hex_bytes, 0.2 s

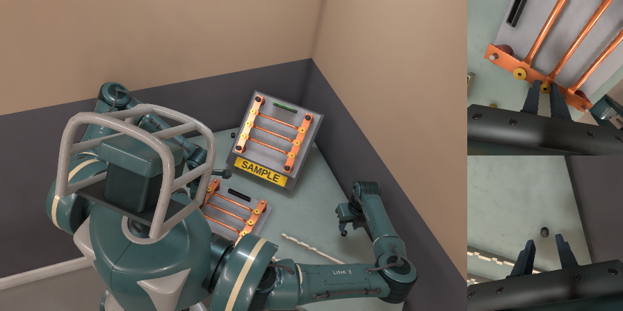R 394 1118 602, 0 100 1, 99 0 14, 36. L -88 1113 701, 0 100 0, -14 0 -99, 18. Base. Camera 1178, 1 78 62, 100 -2 0

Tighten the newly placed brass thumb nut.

800800800800800800AC97FF7FF8007F9814DA3FFF800800800
